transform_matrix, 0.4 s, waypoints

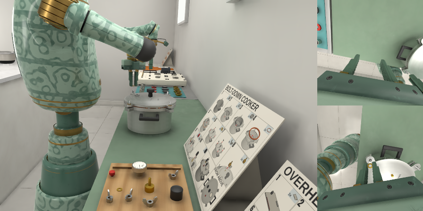R 301 118 190, 0 0 -100, 96 26 0, 14. L 411 329 254, 0 0 -100, -13 -99 0, 60. Base. Camera 242 -1114 422, 15 95 -27, 99 -14 4
right matrix: -0.265 0.964 0.005 0.301 0.964 0.265 -0.004 0.118 -0.005 0.003 -1.000 0.190; gripper: 0.014
left matrix: 0.992 -0.128 -0.003 0.411 -0.128 -0.992 0.002 0.329 -0.003 -0.001 -1.000 0.254; gripper: 0.060
base: 0.000 0.000 0.000

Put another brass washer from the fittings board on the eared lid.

right matrix: -0.265 0.964 0.006 0.301 0.964 0.265 -0.003 0.117 -0.004 0.005 -1.000 0.163; gripper: 0.000
